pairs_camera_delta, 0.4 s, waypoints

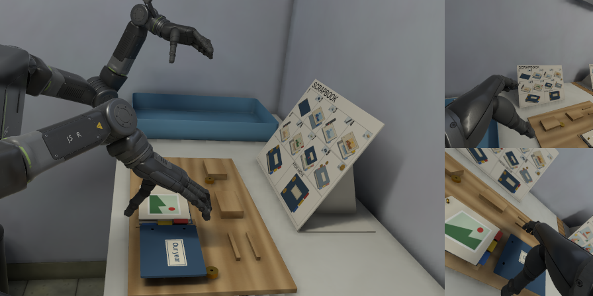R -109 130 881, -7 93 37, 98 0 18, 96, tips 15 -27 114, 21 121 115, 4 121 116, -13 121 112, -28 118 91. L -95 -279 1340, 26 88 -39, -97 24 -10, 96, tips 15 12 123, 21 -106 124, 4 -106 125, -13 -107 122, -28 -104 102. Base. Camera 521, 10 -93 -36

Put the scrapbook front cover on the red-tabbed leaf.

R: position x=+7 y=+24 z=-48 rotation rx=-0.1 ry=+0.2 rz=-0.6 thumb thumb_x=-1 thumb_y=+0 thumb_z=+0 index index_x=+0 index_y=+0 index_z=+0 middle middle_x=+0 middle_y=+0 middle_z=+0 ring ring_x=+0 ring_y=+0 ring_z=+0 little little_x=+0 little_y=+0 little_z=+0 | L: position x=+0 y=+0 z=+0 rotation rx=+0.1 ry=+0.0 rz=+0.1 | base forward=+0 left=+0 turn_left=+0.0
